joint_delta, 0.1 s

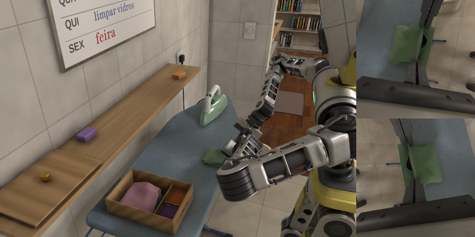R joints 74 55 -114 133 -163 45 13, 363 -97 917, 48 45 -75, 85 -6 52, 2. L joints 73 35 -108 125 25 -54 11, 371 4 918, 43 -47 -77, -86 6 -51, 3. Torso joints 485. Base. Camera 236 941 1653, 30 -81 -50, -94 -33 -2

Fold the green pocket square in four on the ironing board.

R500500500500500500500514 L500500500500500500500511
